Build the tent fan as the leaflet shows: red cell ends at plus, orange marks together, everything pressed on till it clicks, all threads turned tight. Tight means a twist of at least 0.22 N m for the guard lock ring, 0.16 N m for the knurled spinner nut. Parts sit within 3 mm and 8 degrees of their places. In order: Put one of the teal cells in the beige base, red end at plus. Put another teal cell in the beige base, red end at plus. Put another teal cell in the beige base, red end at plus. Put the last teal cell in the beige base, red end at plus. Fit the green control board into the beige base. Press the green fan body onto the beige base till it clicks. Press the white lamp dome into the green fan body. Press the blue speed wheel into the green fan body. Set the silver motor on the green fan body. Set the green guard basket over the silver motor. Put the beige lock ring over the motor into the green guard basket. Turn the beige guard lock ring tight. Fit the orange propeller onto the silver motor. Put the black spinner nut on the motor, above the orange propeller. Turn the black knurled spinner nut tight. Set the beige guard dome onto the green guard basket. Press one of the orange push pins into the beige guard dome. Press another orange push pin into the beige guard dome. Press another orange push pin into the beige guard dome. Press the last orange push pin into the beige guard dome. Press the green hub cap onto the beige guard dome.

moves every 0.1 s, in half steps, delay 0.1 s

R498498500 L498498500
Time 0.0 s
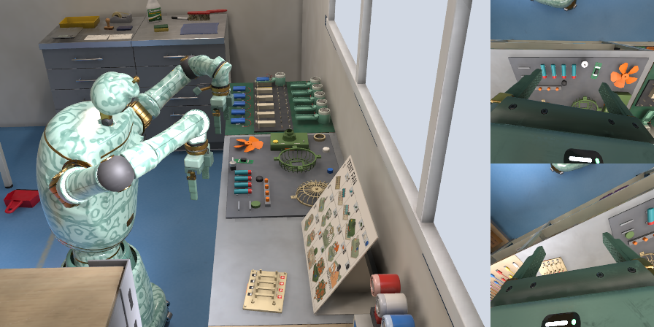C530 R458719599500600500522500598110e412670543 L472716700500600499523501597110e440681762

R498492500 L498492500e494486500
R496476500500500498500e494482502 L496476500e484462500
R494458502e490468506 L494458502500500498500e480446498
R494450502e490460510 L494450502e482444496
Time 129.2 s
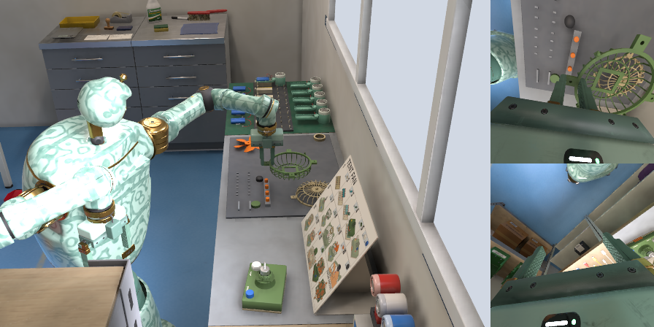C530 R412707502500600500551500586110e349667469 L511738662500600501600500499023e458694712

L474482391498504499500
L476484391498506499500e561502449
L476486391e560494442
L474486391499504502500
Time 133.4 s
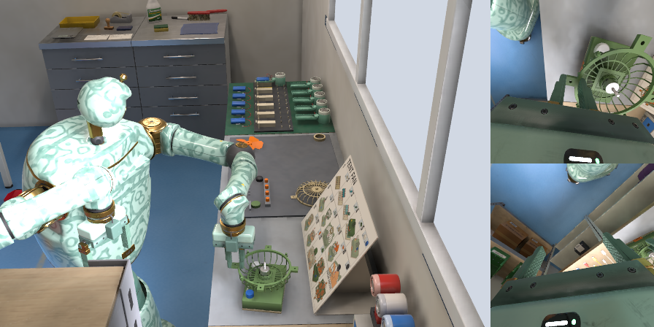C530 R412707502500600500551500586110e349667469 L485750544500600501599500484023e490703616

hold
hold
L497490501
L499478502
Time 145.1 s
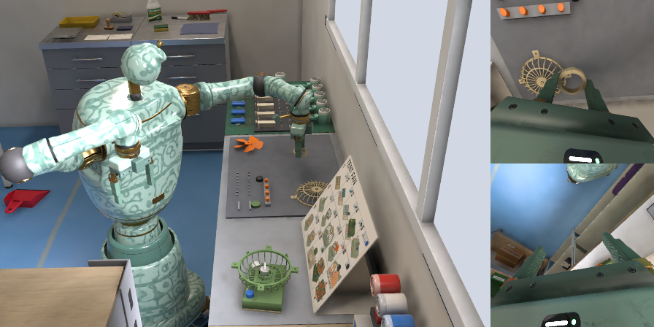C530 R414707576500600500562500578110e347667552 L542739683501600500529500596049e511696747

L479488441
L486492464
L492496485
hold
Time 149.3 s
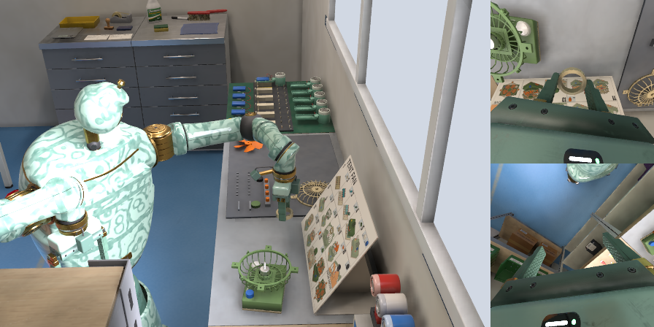C530 R399707492500600500563500578110e332667468 L522736585500600500527500596049e499694652

hold
L495500490
L487500473500498500500
L478502449500496500500
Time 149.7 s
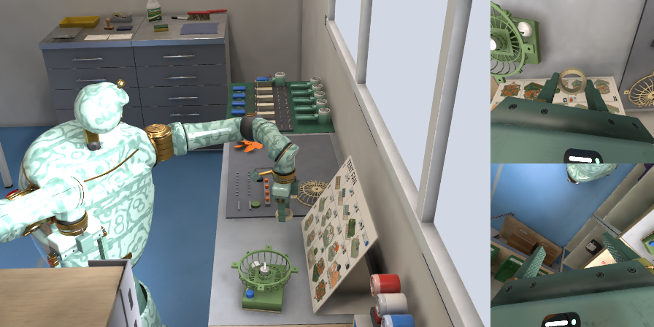C530 R399707492500600500563500578110e332667468 L521736583500600500527500596049e500694652

L472502428500494500500
L467504412498494499500
L463504405498494499500
L461504404498492499500
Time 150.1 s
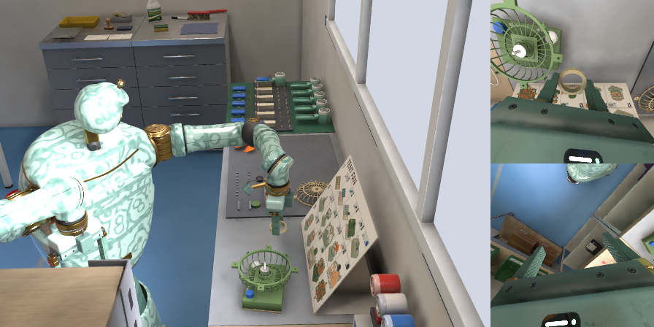C530 R399707492500600500563500578110e332667468 L515737567500600500523500597049e502693639

L461504404498492499500
L463508409498494499500
L468514421498494499500
L480518450
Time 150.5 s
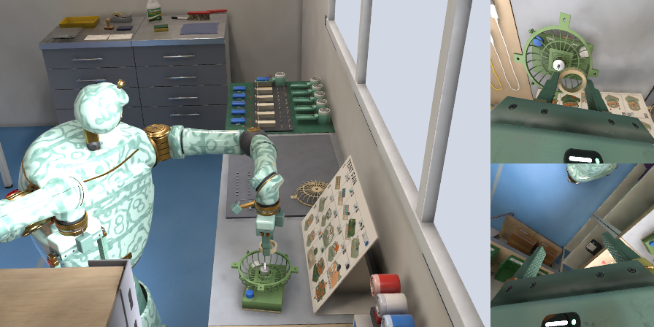C530 R399707492500600500563500578110e332667468 L507739547500600501517499598049e501692620

L490518478
L496512492
hold
L500500500
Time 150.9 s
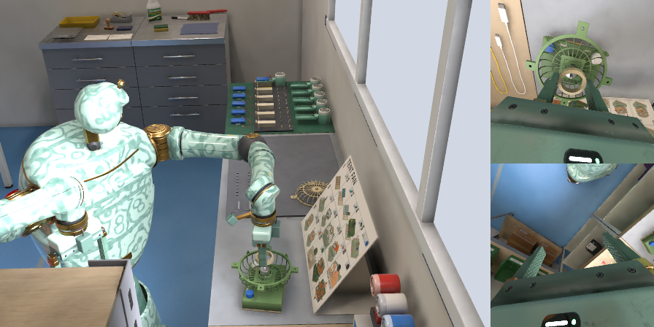C530 R399707492500600500563500578110e332667468 L505742541500600500516500599049e500694613

hold
hold
hold
L498510499e501514498
L498522499
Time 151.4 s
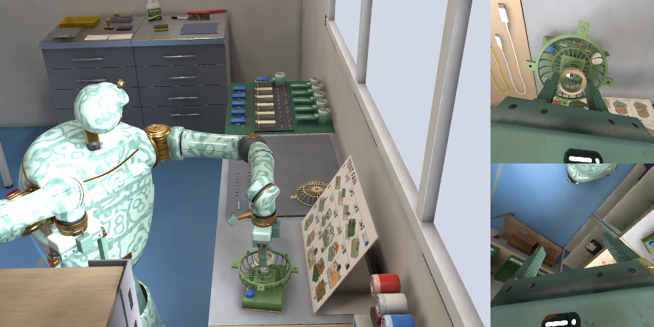C530 R399707492500600500563500578110e332667468 L505742541500600500516500599049e500694613

L498536499
L497544501502500501500
L497542501
L500532500500500500500
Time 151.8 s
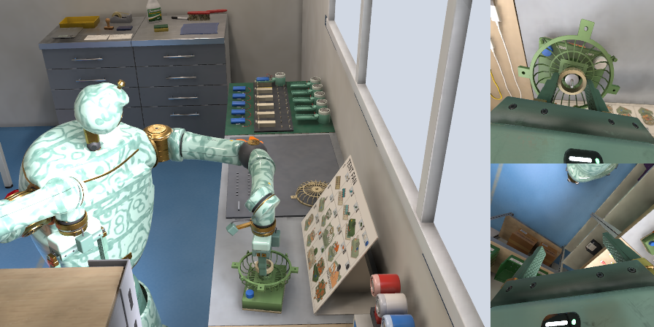C530 R399707492500600500563500578110e332667468 L505751541500600501516499599049e500699613

L498522499
L499514502
L499510502
hold
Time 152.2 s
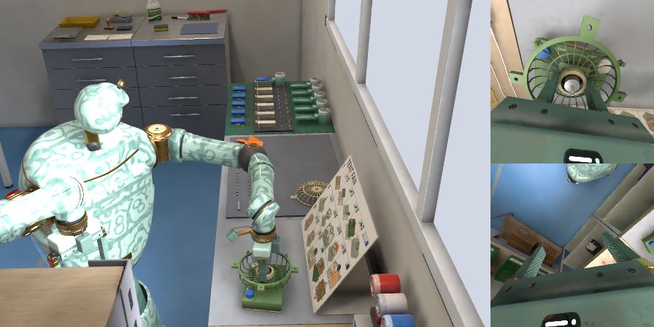C530 R399707492500600500563500578110e332667468 L505755541500600501516499599049e499702613

hold
L498502499500526500500
L498502499500556500500
L497502501500584500500
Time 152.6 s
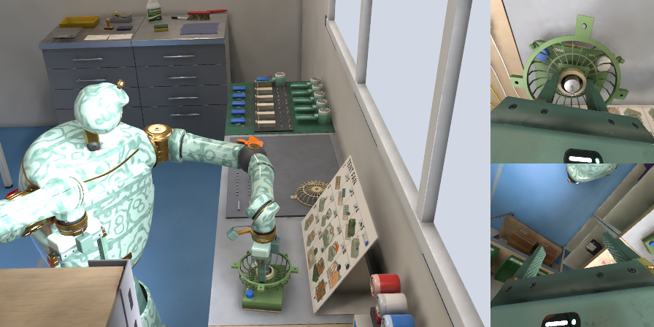C530 R399707492500600500563500578110e332667468 L505755541500600501529499596049e499703613

L497502501502600501500
L498502499502608501500e493532496
L498502499502610501500
L498502499502610501500
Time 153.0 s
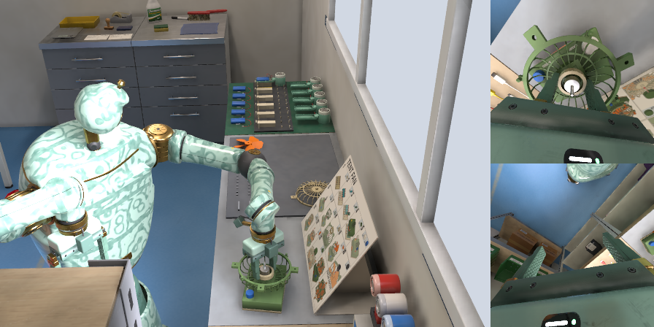C530 R399707492500600500563500578110e332667468 L505755541500600500586500552049e499708613

L498502499502610501500
L496502499503610499500
L496502499503610499500e490530491
L496502499503610499500
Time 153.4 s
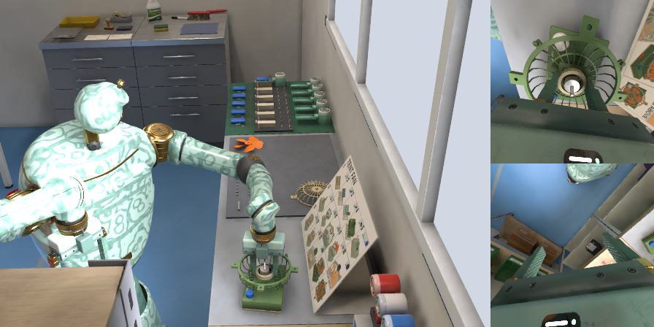C530 R399707492500600500563500578110e332667468 L505755542501600500596499473049e498713613

L496502499502610501500
L496502499502610501500
L494502498502610501500e488532490
L494502498502610501500
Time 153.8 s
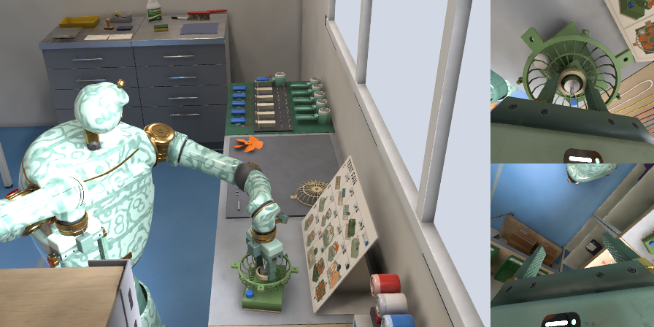C530 R399707492500600500563500578110e332667468 L505755541501600500547499412049e496718611

L494502500502610501500e493516496
L494502500502610501500e496504499
L496502501502610501500
L496502501502610501500e499502497
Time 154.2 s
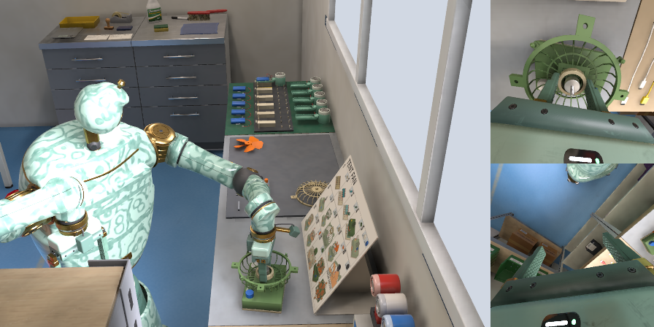C530 R399707492500600500563500578110e332667468 L505755541501600499469499405049e494722610

L496502501504610501500e502494501
L496502501504610501500
L496502501504610499500e499500496
L496502501503610499500e504492499
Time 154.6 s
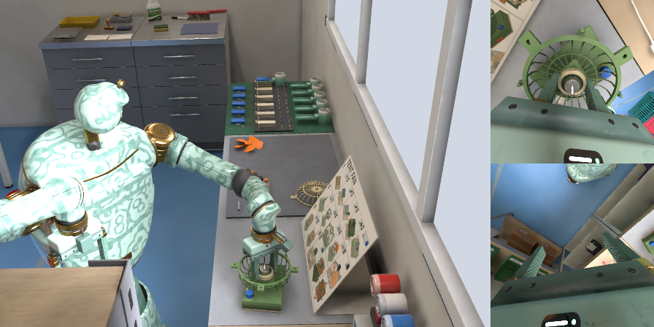C530 R399707492500600500563500578110e332667468 L505755541499600498409499458049e494723610

L497502501503602499500
L497502501503564499500
L497502501503524499500
hold
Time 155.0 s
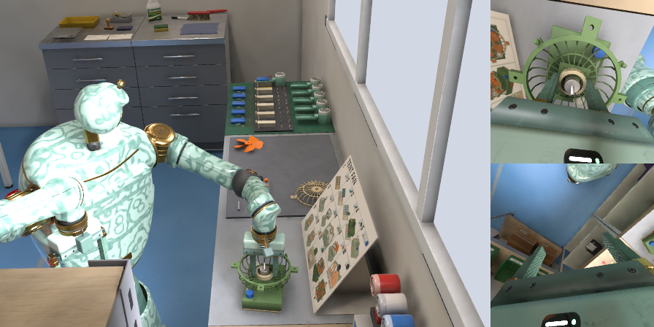C530 R399707492500600500563500578110e332667468 L505756541499600499401499514049e494723610

hold
L497502501501502498510
L497502501501502498509
L499500502
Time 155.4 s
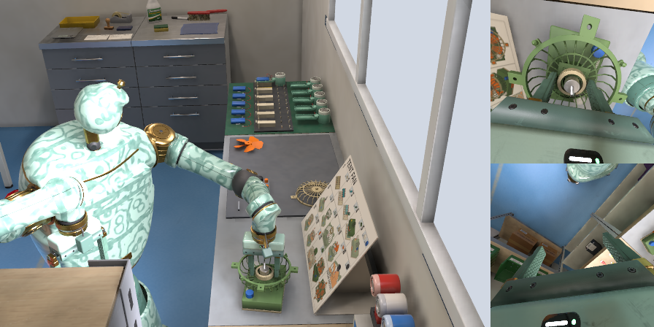C530 R399707492500600500563500578110e332667468 L505756541499600499401499515059e494723609

hold
L500496500501486498500
L500498500500462500500
L500498500500436500500
